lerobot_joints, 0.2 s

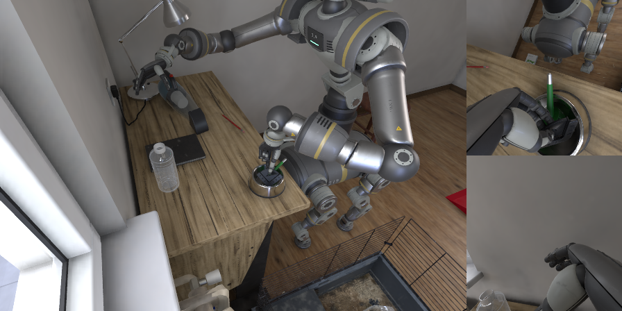R joints 78 38 -48 88 -109 39 -127, 775 -85 1013, 12 82 -56, 99 -6 13, 81, tips 12 -11 103, 17 89 104, 4 89 105, -10 90 102, -24 88 86. L joints 53 58 -47 127 64 -90 -60, 483 229 818, 29 42 -86, 33 80 51, 5, tips 10 -32 103, 20 -49 105, 4 -51 106, -9 -36 47, -18 -35 43. Torso joints 177. Camera 819 747 1453, -27 -68 -69, -93 37 -1
{"right_j1.pos": 78.5, "right_j2.pos": 38.2, "right_j3.pos": -47.6, "right_j4.pos": 88.4, "right_j5.pos": -109.4, "right_j6.pos": 39.3, "right_j7.pos": -126.9, "right_grip.pos": 100, "right_thumb_x.pos": 12.4, "right_thumb_y.pos": -11.1, "right_thumb_z.pos": 102.8, "right_index_x.pos": 17.4, "right_index_y.pos": 88.7, "right_index_z.pos": 104.0, "right_middle_x.pos": 3.7, "right_middle_y.pos": 89.3, "right_middle_z.pos": 105.4, "right_ring_x.pos": -10.3, "right_ring_y.pos": 90.3, "right_ring_z.pos": 102.1, "right_little_x.pos": -23.7, "right_little_y.pos": 87.8, "right_little_z.pos": 85.8, "left_j1.pos": 53.2, "left_j2.pos": 57.8, "left_j3.pos": -46.8, "left_j4.pos": 127.0, "left_j5.pos": 64.2, "left_j6.pos": -89.7, "left_j7.pos": -60.0, "left_grip.pos": 6, "left_thumb_x.pos": 10.5, "left_thumb_y.pos": -32.4, "left_thumb_z.pos": 103.4, "left_index_x.pos": 19.6, "left_index_y.pos": -49.0, "left_index_z.pos": 105.1, "left_middle_x.pos": 4.1, "left_middle_y.pos": -50.7, "left_middle_z.pos": 106.0, "left_ring_x.pos": -8.5, "left_ring_y.pos": -35.9, "left_ring_z.pos": 46.7, "left_little_x.pos": -18.1, "left_little_y.pos": -34.9, "left_little_z.pos": 42.7, "t1.pos": 177.4}

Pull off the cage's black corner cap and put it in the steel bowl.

{"right_j1.pos": 78.5, "right_j2.pos": 38.2, "right_j3.pos": -47.6, "right_j4.pos": 88.4, "right_j5.pos": -109.4, "right_j6.pos": 39.3, "right_j7.pos": -127.0, "right_grip.pos": 100, "right_thumb_x.pos": 12.5, "right_thumb_y.pos": -11.5, "right_thumb_z.pos": 103.5, "right_index_x.pos": 17.3, "right_index_y.pos": 88.7, "right_index_z.pos": 104.0, "right_middle_x.pos": 3.7, "right_middle_y.pos": 89.2, "right_middle_z.pos": 105.5, "right_ring_x.pos": -10.2, "right_ring_y.pos": 90.3, "right_ring_z.pos": 102.1, "right_little_x.pos": -23.8, "right_little_y.pos": 87.2, "right_little_z.pos": 86.5, "left_j1.pos": 54.4, "left_j2.pos": 57.6, "left_j3.pos": -46.4, "left_j4.pos": 128.8, "left_j5.pos": 65.4, "left_j6.pos": -91.6, "left_j7.pos": -58.5, "left_grip.pos": 28, "left_thumb_x.pos": 12.0, "left_thumb_y.pos": -21.6, "left_thumb_z.pos": 104.0, "left_index_x.pos": 19.5, "left_index_y.pos": -57.2, "left_index_z.pos": 105.1, "left_middle_x.pos": 4.1, "left_middle_y.pos": -57.6, "left_middle_z.pos": 105.1, "left_ring_x.pos": -8.5, "left_ring_y.pos": -34.3, "left_ring_z.pos": 51.4, "left_little_x.pos": -17.6, "left_little_y.pos": -33.4, "left_little_z.pos": 46.3, "t1.pos": 177.5}
